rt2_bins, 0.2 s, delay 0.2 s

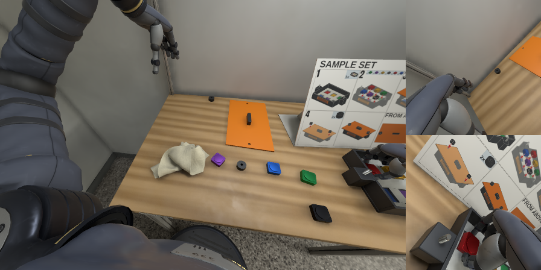R 505 -413 29, 5 -13 -99, 97 23 2, 23, tips 15 20 124, 15 72 125, 6 45 63, -10 43 56, -22 42 51. L 493 278 266, 0 0 -100, -100 0 0, 96, tips 15 12 123, 21 -106 124, 4 -106 125, -13 -107 122, -28 -104 102. Base. Head 20 49. Camera 124 27 425, 62 23 -75, 34 -94 0

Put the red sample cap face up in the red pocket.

0 128 128 129 128 128 128 180 128 128 128 128 129 128 128 128 129 128 127 130 128 128 128 128 128 128 128 128 128 0 128 128 128 128 128 128 128 128 128 128 128 128 128 128 128 128 128 128 128 128
